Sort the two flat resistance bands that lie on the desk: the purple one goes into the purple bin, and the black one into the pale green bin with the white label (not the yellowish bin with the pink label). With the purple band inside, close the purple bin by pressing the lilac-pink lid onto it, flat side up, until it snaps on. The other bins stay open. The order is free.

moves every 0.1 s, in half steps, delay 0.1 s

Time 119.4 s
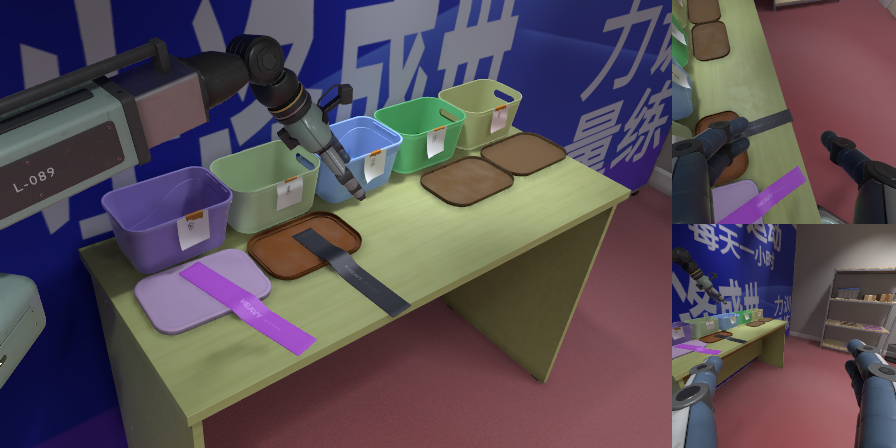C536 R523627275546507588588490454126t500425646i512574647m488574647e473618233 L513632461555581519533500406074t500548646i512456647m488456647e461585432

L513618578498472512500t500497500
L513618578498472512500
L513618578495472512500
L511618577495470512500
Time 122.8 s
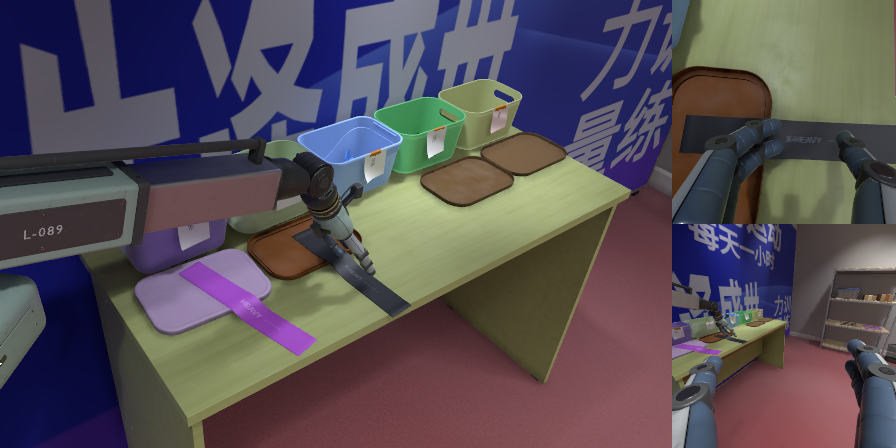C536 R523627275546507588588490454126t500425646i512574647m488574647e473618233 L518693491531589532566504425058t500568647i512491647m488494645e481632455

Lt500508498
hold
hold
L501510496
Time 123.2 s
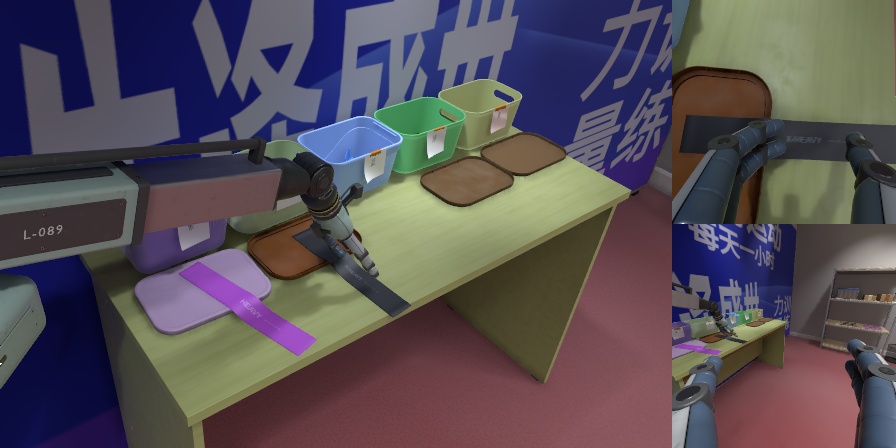C536 R523627275546507588588490454126t500425646i512574647m488574647e473618233 L518693491531589532566504425065t500576645i512492647m488495644e481632455

L501524496
L502534494
L502538494
L502528494
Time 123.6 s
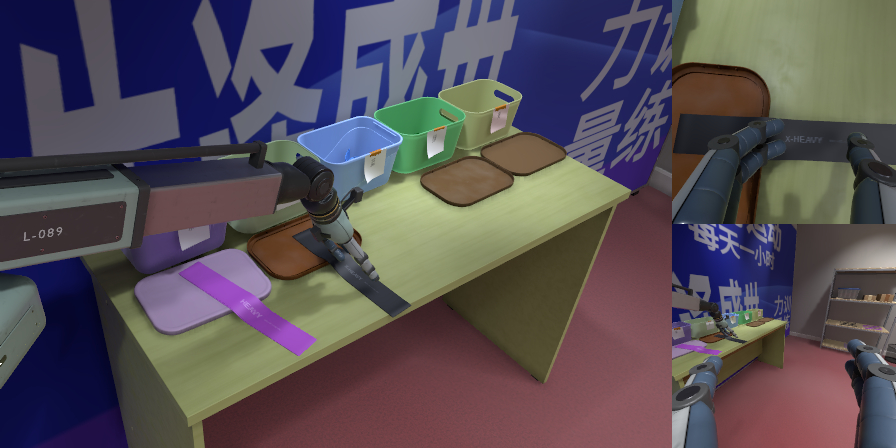C536 R523627275546507588588490454126t500425646i512574647m488574647e473618233 L518697491531589532566504425066t500577645i512492647m488495644e481636454

hold
hold
Lm500501500
L498502499499500502500
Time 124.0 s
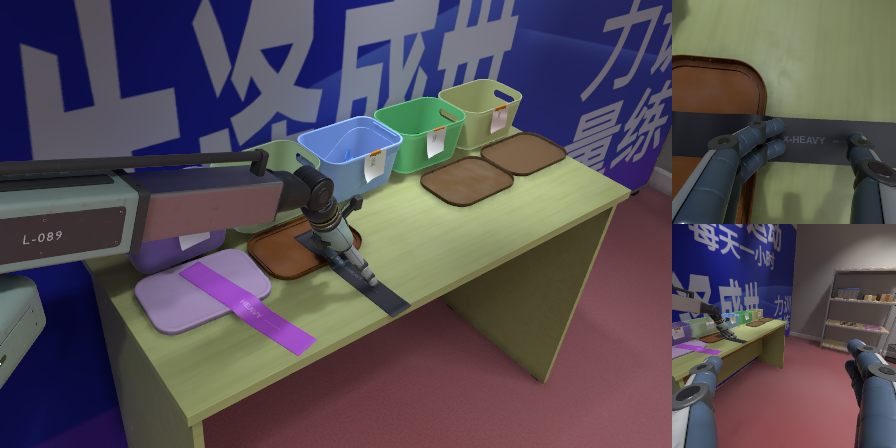C536 R523627275546507588588490454126t500425646i512574647m488574647e473618233 L518699490531589532566504425066t500577645i512492647m488495644e482637454

hold
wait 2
L500502497
Lt500495500i500507495m500502499
Lt500493501
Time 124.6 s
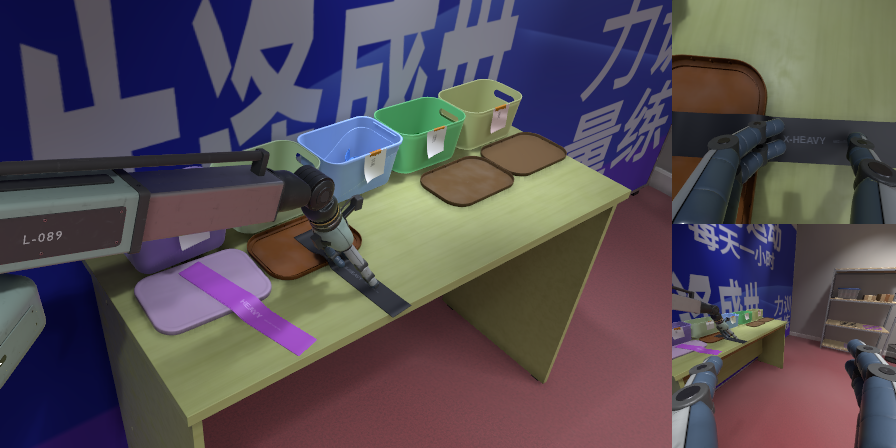C536 R523627275546507588588490454126t500425646i512574647m488574647e473618233 L518699491531590532566504425064t500576645i512493646m488495644e482637454

Lt500475506
Lt500467506m500502499
Lt500464503
Lt500464500
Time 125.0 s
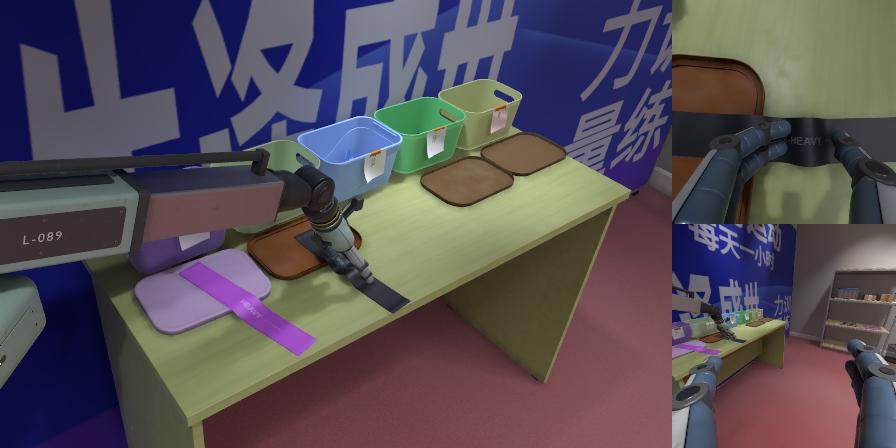C536 R523627275546507588588490454126t500425646i512574647m488574647e473618232 L518699490532590531566503425036t500551651i512499642m488497643e482637454

Lt500465496
Lt500465492
Lt500466488
Lt500472488
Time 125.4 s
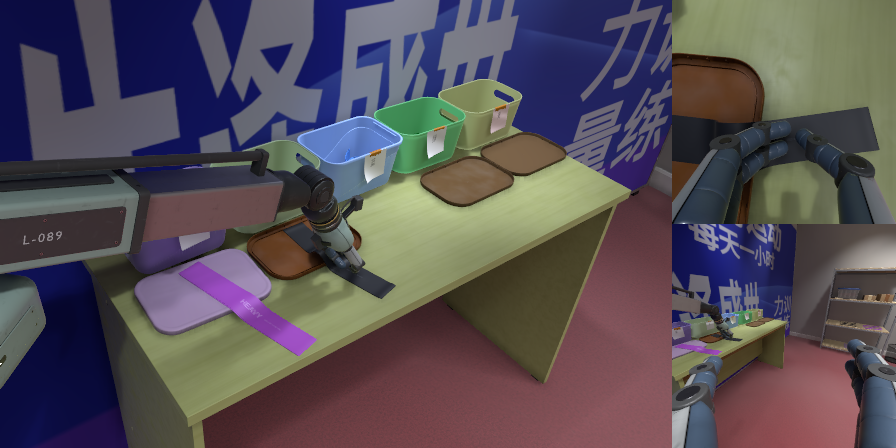C536 R523627275546507588588490454126t500425646i512574647m488574647e473618233 L518700490531590531566503425000t500510644i512499642m488498643e482637454

Lt500484493
L500500500t500490495
Lt500492496
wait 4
L500484500t500516503i500485504m500482504
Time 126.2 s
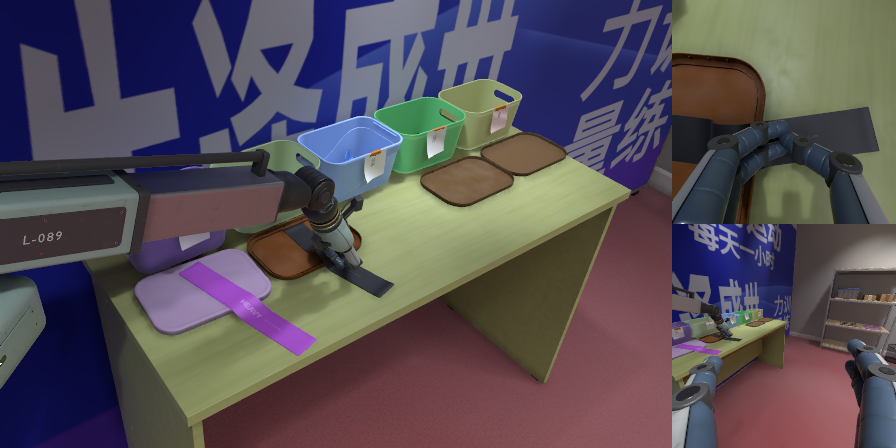C536 R523627275546507588588490454126t500425646i512574647m488574647e473618233 L518700490531590532566504425000t500504642i512496643m488497643e482637454

L499466502498502499500t500524504i500474504m500473504
L492448506t500529504m500461503
L485438511497504497500t500521501i500480501m500465499
L476450519497504497500t500511500m500486499
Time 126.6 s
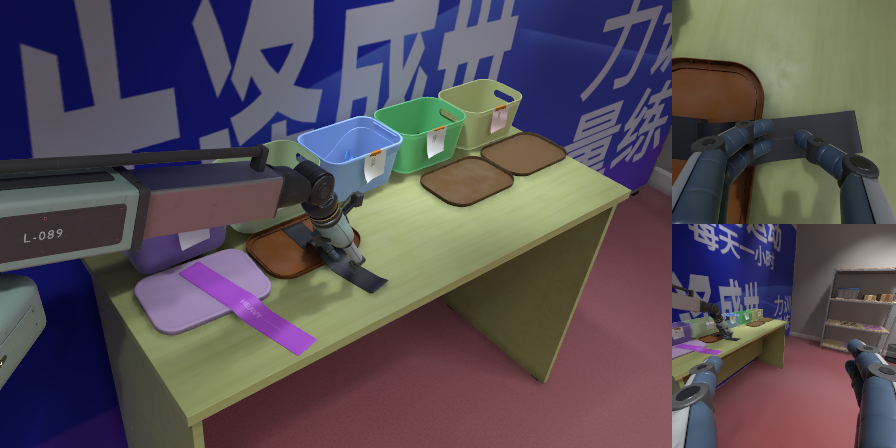C536 R523627276546507588588490454126t500425646i512574647m488574647e473618233 L518696490531590531566503425031t500524646i512477646m488474647e481634455

L467466527497504497500m500502500
L460484532498504499500m500509501
L458494535498504499500
L459500534498504499500
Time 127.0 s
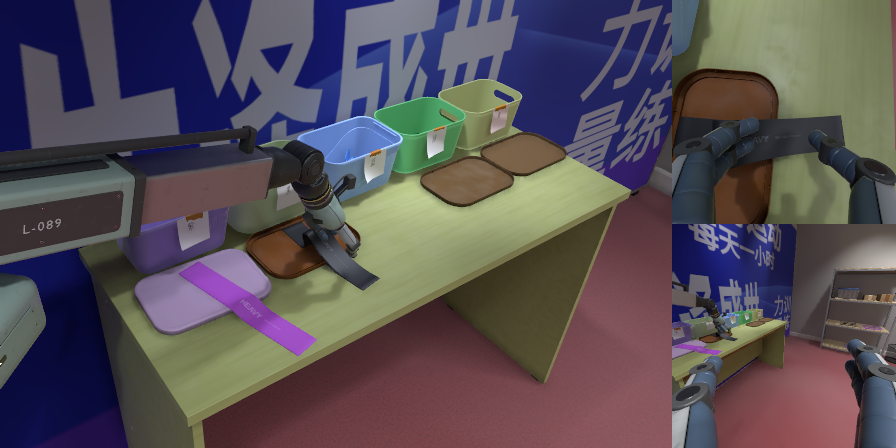C536 R523627275546507588588490454126t500425646i512574647m488574647e473618233 L513690495533590529564501423053t500535646i512466647m488464647e475629460

L462500531
L472500521
hold
hold
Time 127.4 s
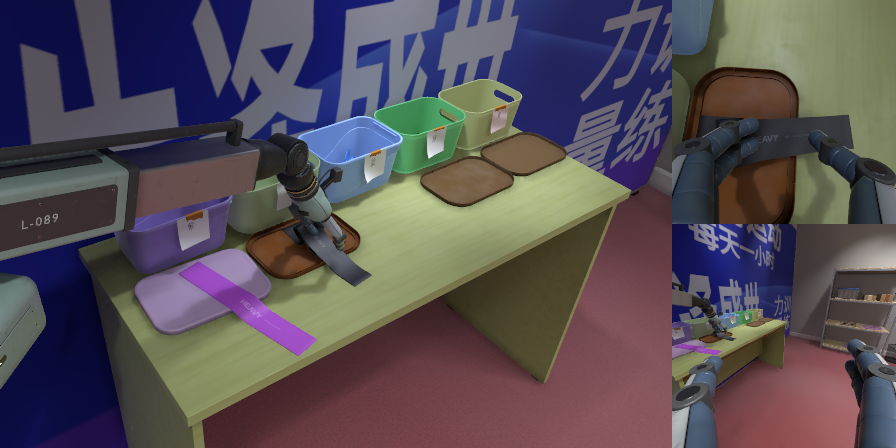C536 R523627275546507588588490454126t500425646i512574647m488574647e473618233 L507690499534590528563500422052t500535646i512466647m488466647e471629464

hold
hold
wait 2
L500484500t500505500i500496500m500496500
L500468500i500495500m500495500
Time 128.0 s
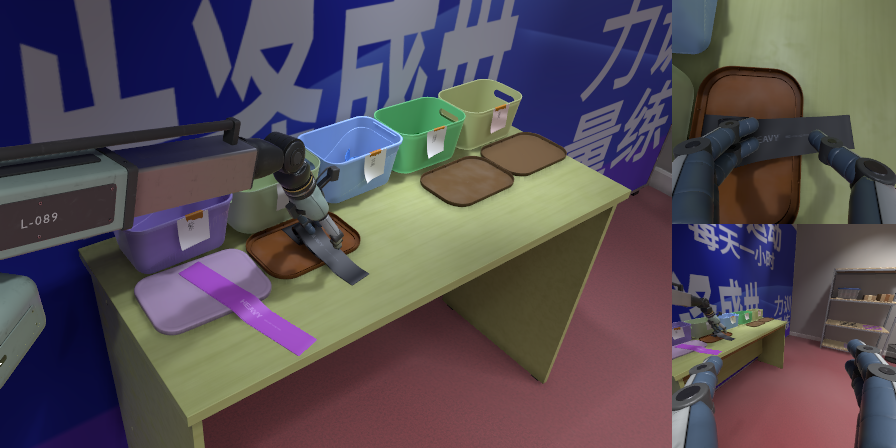C536 R523627276546507588588490454126t500425646i512574647m488574647e473618233 L507690499534590528563500422052t500535646i512466647m488466647e471629464

L497448503
L491440508t500502500
L482450519
L471468528
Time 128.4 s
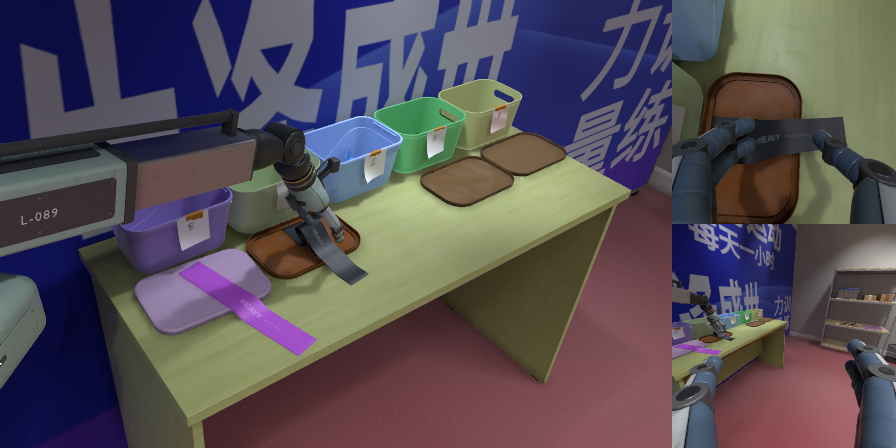C536 R523627275546507588588490454126t500425646i512574647m488574647e473618233 L506683500534590528563500422061t500539646i512461647m488461647e470622464

L468486536
L469496534
L478500523
L487498513
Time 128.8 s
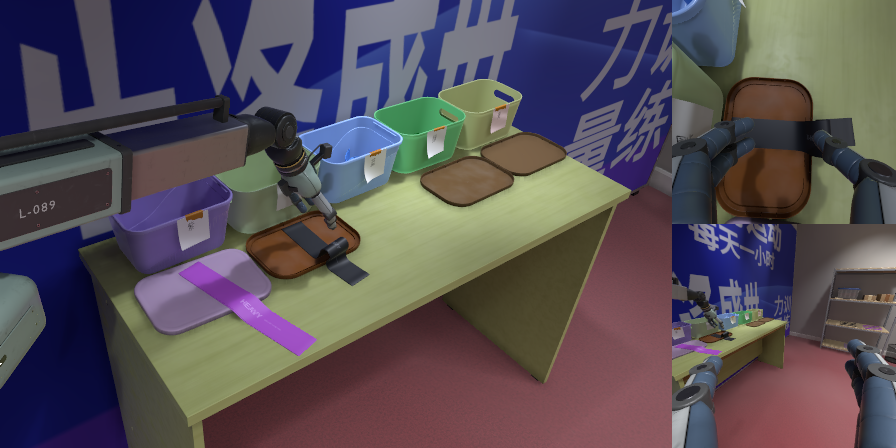C536 R523627276546507588588490454126t500425646i512574647m488574647e473618233 L502681505534590528563500422061t500540646i512461646m488461647e466621469

hold
hold
hold
hold
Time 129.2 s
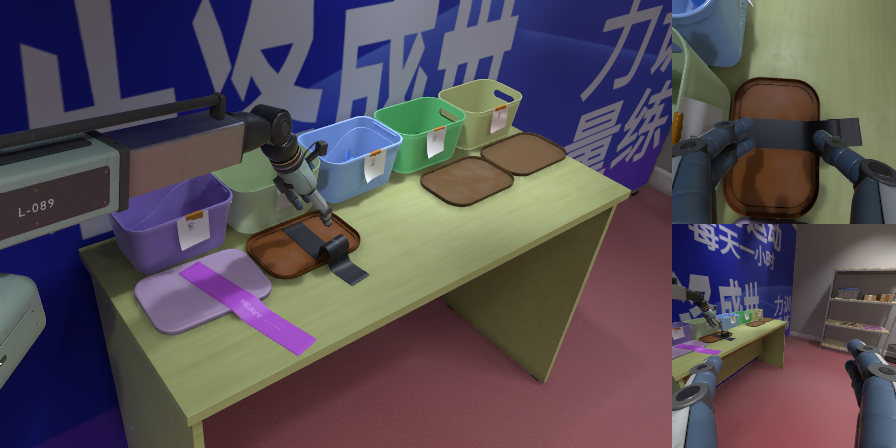C536 R523627275546507588588490454126t500425646i512574647m488574647e473618233 L501681506534590528563500422061t500540646i512461646m488461647e465621469

hold
hold
hold
hold
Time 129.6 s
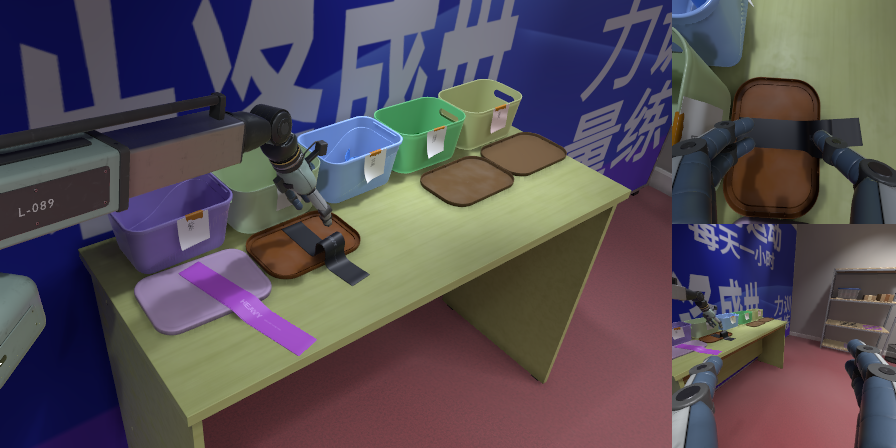C536 R523627276546507588588490454126t500425646i512574647m488574647e473618233 L501681506534590528563500422061t500540646i512461646m488461647e465621469

hold
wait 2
L508502491
L517506480
L529512462
